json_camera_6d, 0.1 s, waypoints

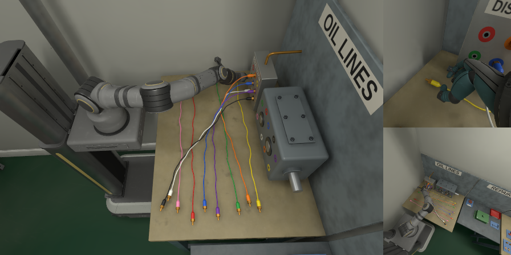R 215 -229 1049, 5 -1 100, 100 -5 -5, 12, tips 14 23 90, 14 57 91, 6 37 62. Base. Camera 810, -7 -54 -84
{"arm": {"position": [0.215, -0.229, 1.049], "rotation": [-0.047, -0.999, -0.006, 0.998, -0.047, -0.051], "gripper": 0.012, "thumb": [0.014, 0.023, 0.090], "index": [0.014, 0.057, 0.091], "middle": [0.006, 0.037, 0.062]}, "base": [0.000, 0.000, 0.000]}

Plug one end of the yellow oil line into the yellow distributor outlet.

{"arm": {"position": [0.215, -0.229, 1.049], "rotation": [-0.044, -0.999, -0.006, 0.998, -0.044, -0.052], "gripper": 0.011, "thumb": [0.013, 0.023, 0.090], "index": [0.014, 0.057, 0.091], "middle": [0.006, 0.037, 0.062]}, "base": [0.000, 0.000, 0.000]}
